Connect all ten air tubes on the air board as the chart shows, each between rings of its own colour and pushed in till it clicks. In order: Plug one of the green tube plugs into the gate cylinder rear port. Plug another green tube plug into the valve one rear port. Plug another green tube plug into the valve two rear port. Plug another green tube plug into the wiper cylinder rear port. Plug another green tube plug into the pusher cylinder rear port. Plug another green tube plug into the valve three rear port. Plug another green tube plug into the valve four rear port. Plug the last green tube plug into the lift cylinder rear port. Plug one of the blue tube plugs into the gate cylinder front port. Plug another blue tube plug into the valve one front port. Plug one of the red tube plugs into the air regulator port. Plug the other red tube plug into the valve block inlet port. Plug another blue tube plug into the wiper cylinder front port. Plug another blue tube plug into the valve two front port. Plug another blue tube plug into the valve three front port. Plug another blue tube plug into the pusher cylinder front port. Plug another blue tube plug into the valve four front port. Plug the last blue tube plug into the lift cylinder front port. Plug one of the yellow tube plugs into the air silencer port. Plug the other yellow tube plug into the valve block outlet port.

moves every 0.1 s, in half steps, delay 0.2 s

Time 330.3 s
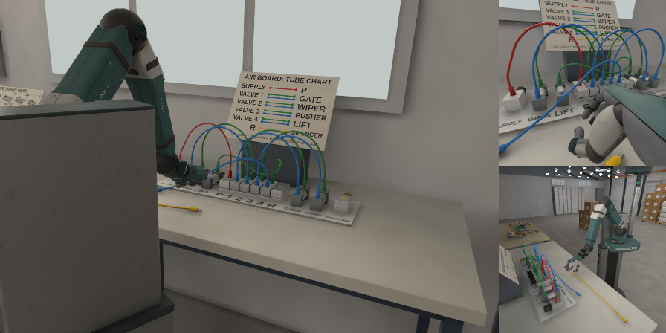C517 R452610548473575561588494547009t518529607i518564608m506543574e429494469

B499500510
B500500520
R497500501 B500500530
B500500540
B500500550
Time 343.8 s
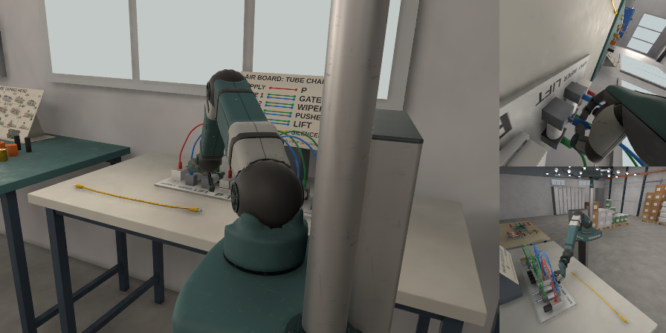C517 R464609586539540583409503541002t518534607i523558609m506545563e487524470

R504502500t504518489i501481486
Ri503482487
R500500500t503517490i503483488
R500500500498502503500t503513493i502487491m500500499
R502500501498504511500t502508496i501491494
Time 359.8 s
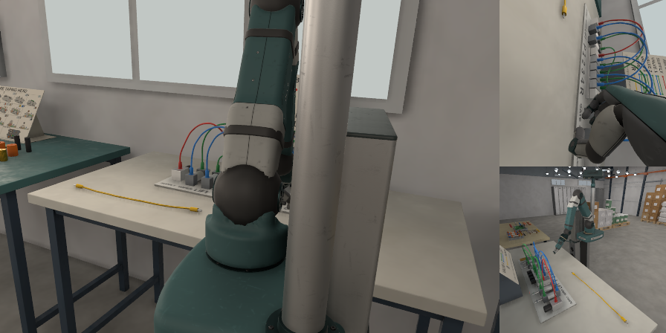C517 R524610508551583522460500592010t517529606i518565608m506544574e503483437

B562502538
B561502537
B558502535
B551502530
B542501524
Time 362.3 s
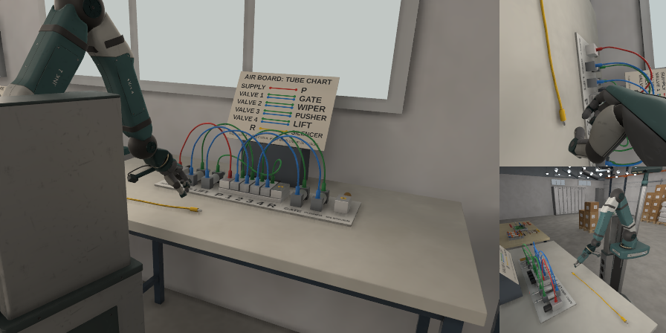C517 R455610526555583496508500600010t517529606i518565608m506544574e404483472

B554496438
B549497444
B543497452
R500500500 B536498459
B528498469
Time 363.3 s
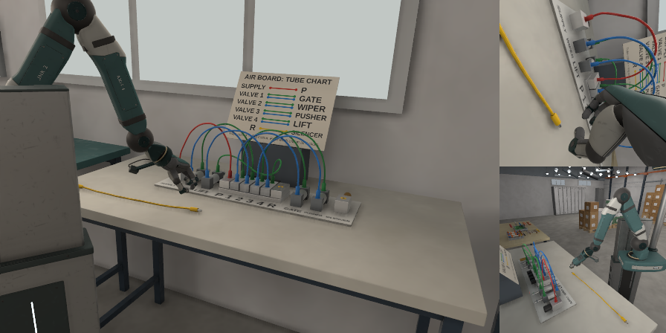C517 R457610531551583479537500593010t517529606i518565608m506544574e392483495

hold
R499520502497494493500 B500500500
R502540501495490485500
R502548501497490486500
R499546502496492491500
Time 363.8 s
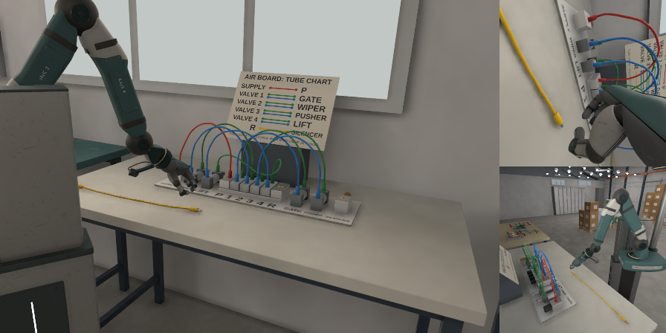C517 R457615531557580480533500595010t517529606i518565608m506544574e396486498

R500528500499496495500
R500508500
hold
hold
hold
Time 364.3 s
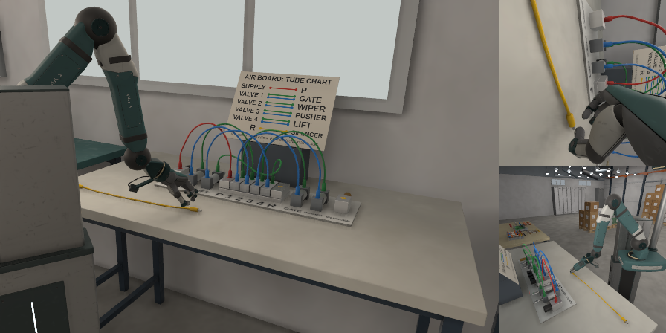C517 R457620531560577481530500595010t517529606i518565608m506544574e402491502

hold
R506516506
R512532512501500503500
R511538509
R506532506
R501518503
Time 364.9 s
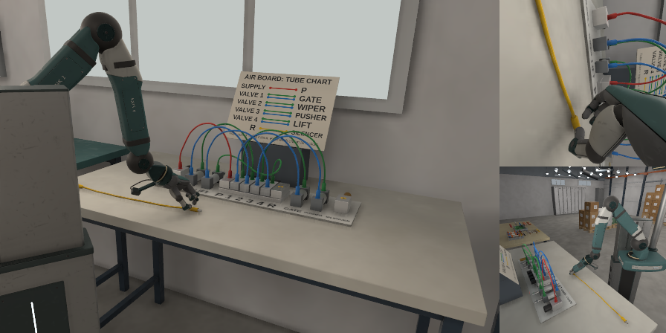C517 R459625533559578481531500595010t517529606i518565608m506544574e406495504

hold
R498502499
hold
Rt501505501i501496501
Rt501505500
Ri500495500
Rt500502500i500495500
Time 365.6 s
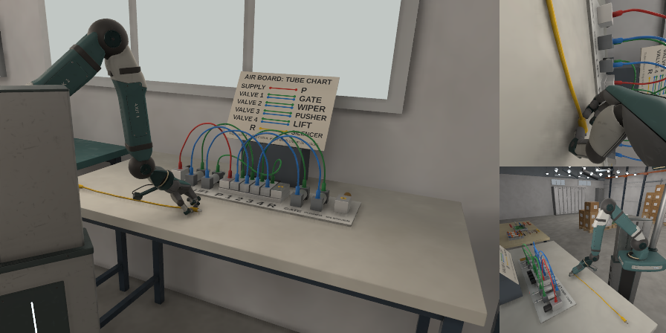C517 R459627533560578481531500595005t517532607i518562608m506544574e408497506

Ri500495500
Rt500503498i501495498m500500499
Rt501510494i502489493m500500497
Rt502516490i503485489
Rt502515491i503485490m500500497
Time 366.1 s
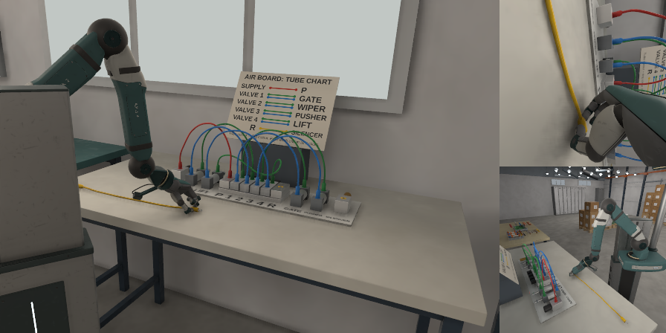C517 R459627533560578481531500595002t517534606i518559608m507544574e408497506

Rt502517490i503483490m500500497
Rt502517491i502483490m500500497
Rm500500497
Rm500500497
hold
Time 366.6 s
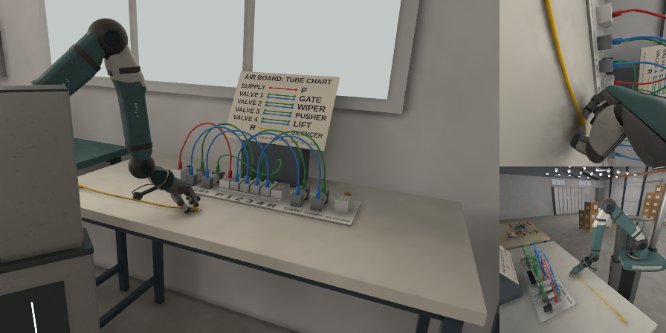C517 R459627533560578481531500595002t518535606i519559608m507544569e408497506

R501502498m500500497
R501490498
R501476498
R501462498505506503500t502515491i503484490m500501498
R501454498511512504500t502511494i502488493m500501498
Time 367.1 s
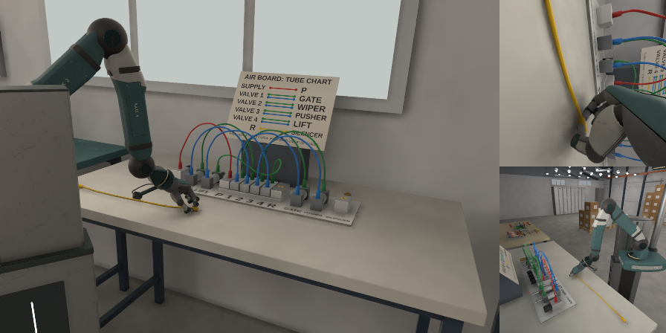C517 R459626533559578481531500595002t518535606i519559608m507544564e406495504

R499456497518518509500t501507496i501492496m500501498
R499464497523522512500
R501468498528526515500
R501470498530530516500
R501472498528528515500
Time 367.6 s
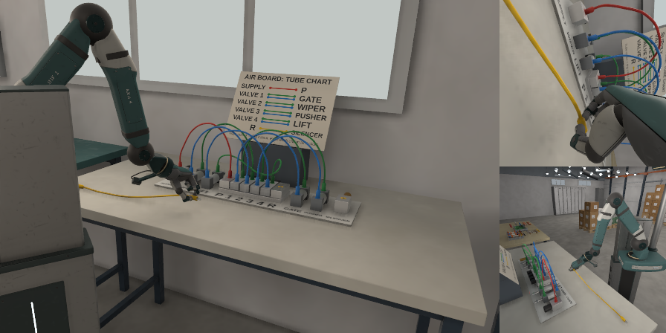C517 R459614533549586487548486587003t518534606i518558608m507545562e398488499

R501478498525522513500
R500488500515514507500
R500496500
hold
hold
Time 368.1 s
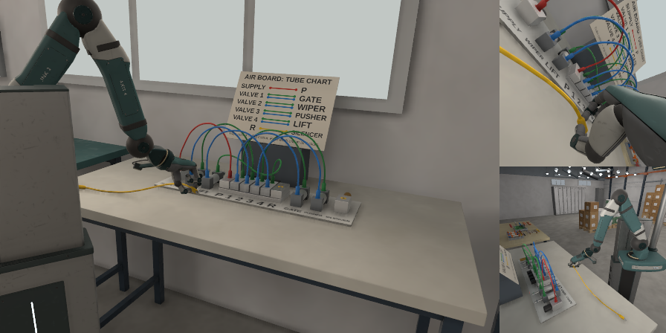C517 R459610533539592495563477574003t518534606i518558608m507545562e395485496

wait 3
R499500502
hold
R499500502500500500500
R500500500
hold
B500500502
B500500512
B500500529
R499500502 B500500546
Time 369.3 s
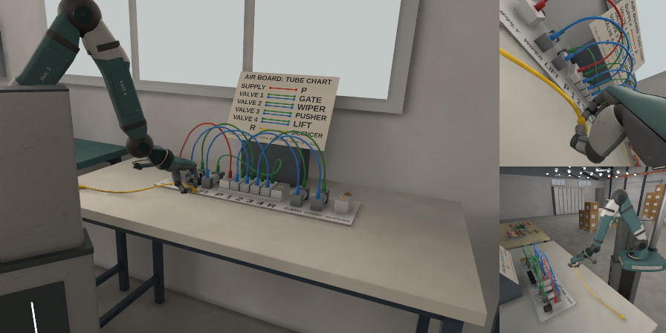C517 R458610534540592495562477575003t518534606i518558608m507545562e395485496

B500500557
B500500560
B500500554
B500500541
B500500523
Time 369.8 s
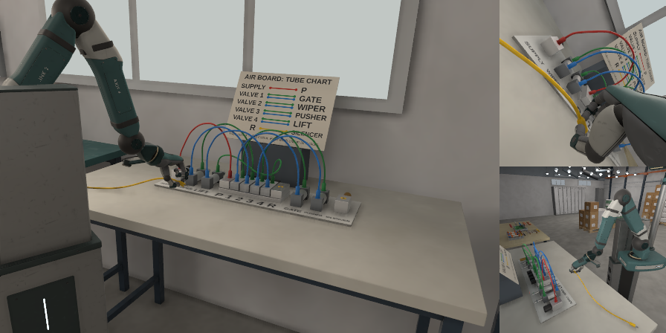C517 R443610550540592503547477585002t518534606i518558608m507545562e387485501

B498500507
R500500500 B492500499
B482500499
B472500499
B463500499
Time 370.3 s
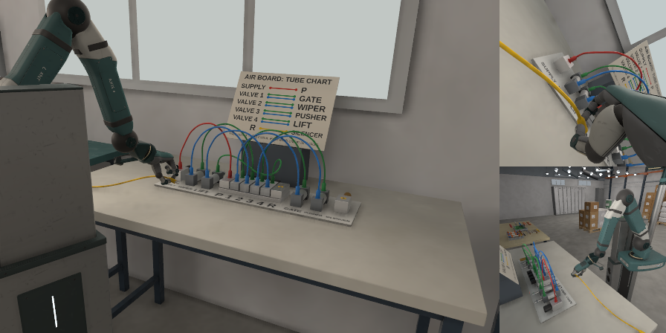C517 R439610553540592505542477588003t518534606i518558608m507545562e388485500

B455500500
B448500500
B442500500
B437500501
B434500502
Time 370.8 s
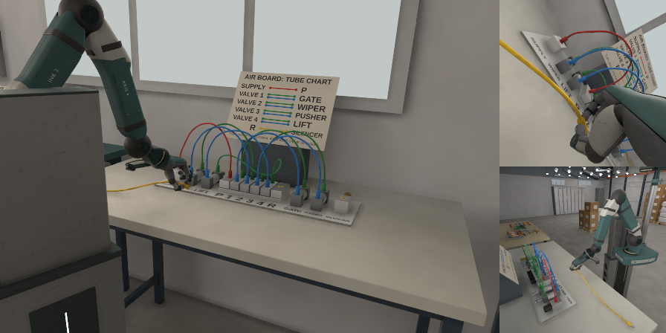C517 R455610536540592505542477588003t518534606i518558608m507545562e406485482

B432500502
B432500502
B432500502
B435500501
B438500501
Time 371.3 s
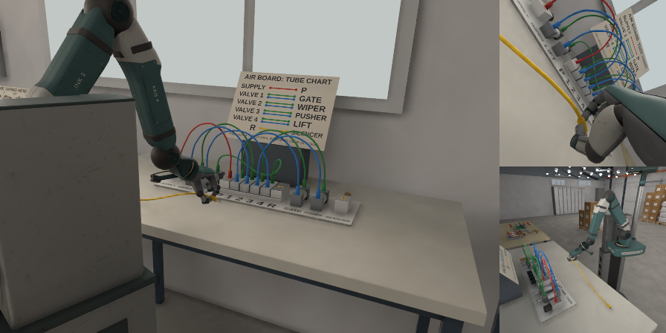C517 R483610508539592506541477588003t518534606i518558608m507545562e432485456

B444500501
B450500501
B458500501
B466500501
B474500501
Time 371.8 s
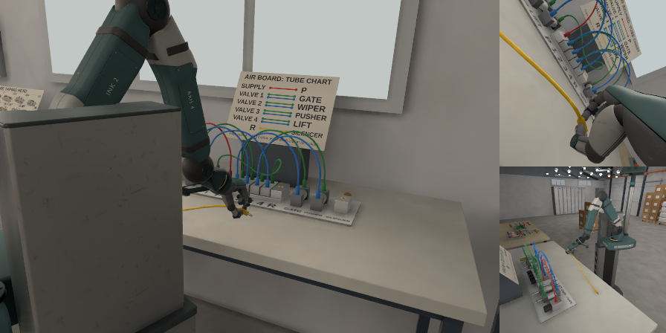C517 R504610488539592506541477588003t518534606i518558608m507545562e452485435

B484500501
hold
hold
hold
hold
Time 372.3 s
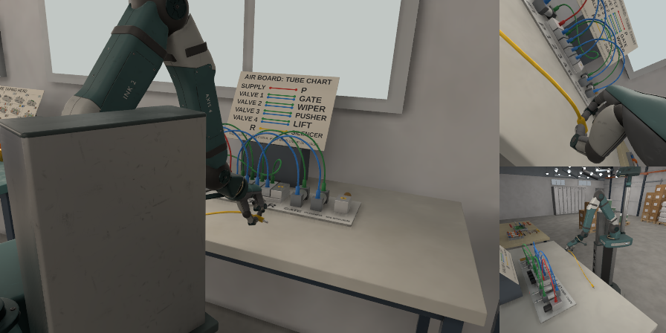C517 R509610483539592506541477588003t518534606i518558608m507545562e458485430

hold
hold
R514494492508512507500
R534486483518526513500
R548480475526536518500
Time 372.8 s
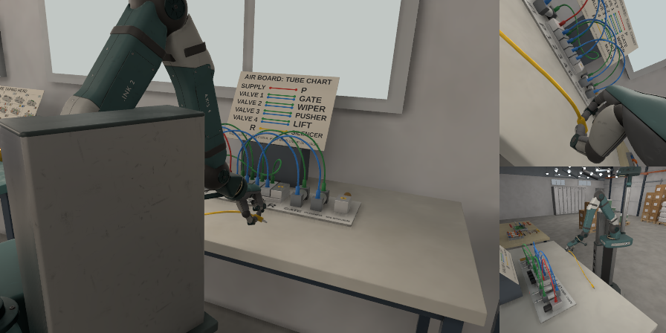C517 R509610483539592506542477588003t518534606i518558608m507545562e458485430

R558476470532544521500
R563474465533546522500
R566474465536546522500t500508496i502491495m500500501
R567474470537546520500t500510495i502489493
R566476479539544521500t501512494i503488492
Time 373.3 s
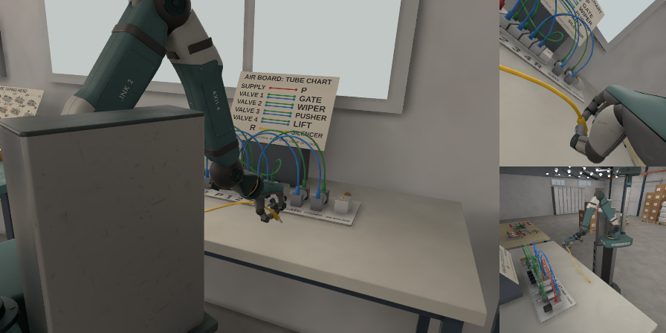C517 R524603476525594522578467553002t518534606i518558608m507545562e461484424

R570478496541540520500t501514493i503486491
R572480516544538520500t501515492i502485490
R573484549548532522500t502516491i499484489
R572486578548526522500t504516492
R564492599541518520500
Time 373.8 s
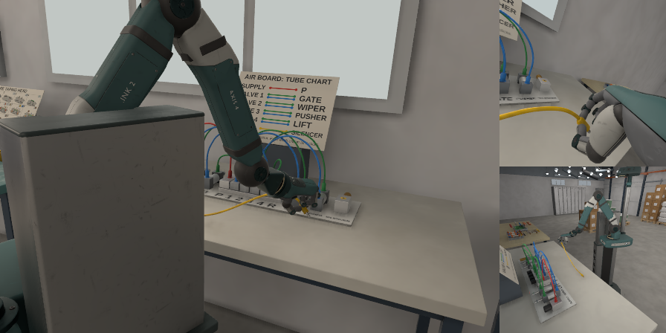C517 R541598478519586548595472511001t516535605i520558608m507545563e467487424

R552498611535512519500t505515492
R548502618532508517500
R547504619528506515500
R549508616527506514500
R552514608523504512500
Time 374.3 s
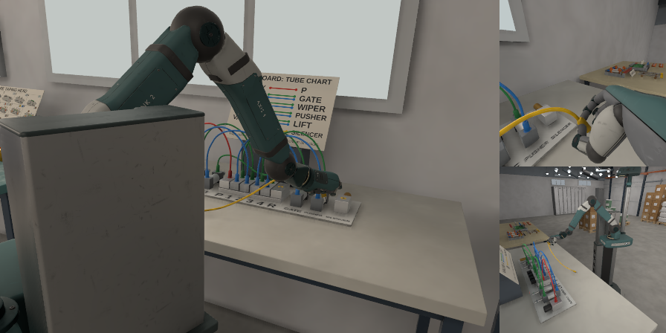C517 R557596507513567573599491491001t516536605i519558608m507545563e477500437

R555522598515502507500
R561528585507500504500
R559532573
R556530559
R544524540501500498500
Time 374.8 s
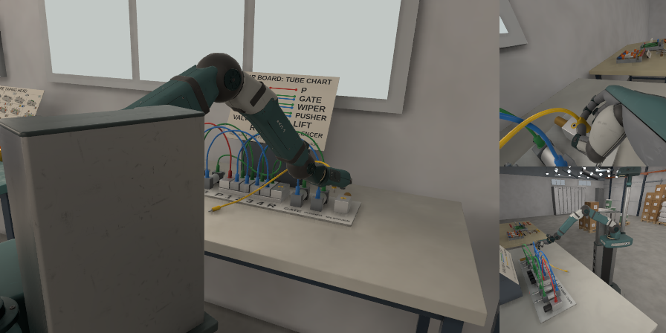C517 R572601535509558581599501488001t517536605i519558608m507545563e485523449

R531516526
R516506512t503514493i502485489
Rt503512494i502486491m500500499
Rt503508497i501490494
Rt503505498i501492495
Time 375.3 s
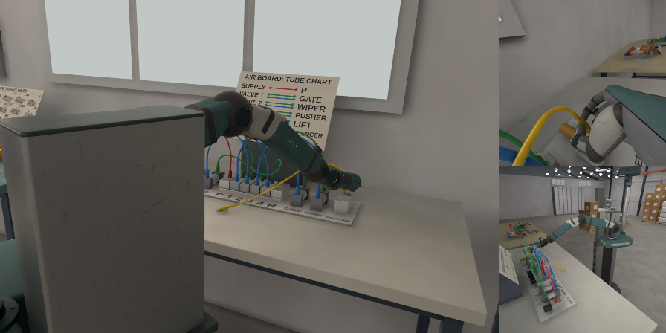C517 R580606543509557582599501488001t517535605i520558608m507545563e489535452

Ri501492495
hold
hold
hold
hold
